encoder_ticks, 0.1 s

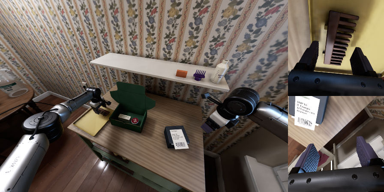R joints 94 44 -82 98 89 -92 5, 569 -218 244, 15 5 -99, 74 -66 8, 80. L joints 82 41 -99 39 97 -76 -103, 656 497 42, 0 1 -100, -98 19 0, 68. Torso joints 356. Base. Camera 242 22 634, 73 19 -65, 26 -97 0
3114,2543,1111,3157,3057,997,2110,80,2983,2510,918,2494,3154,1178,880,68,356,0,0,2048

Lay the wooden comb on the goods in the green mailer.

3114,2543,1111,3157,3057,997,2110,80,2962,2499,929,2471,3149,1190,869,42,356,0,0,2048
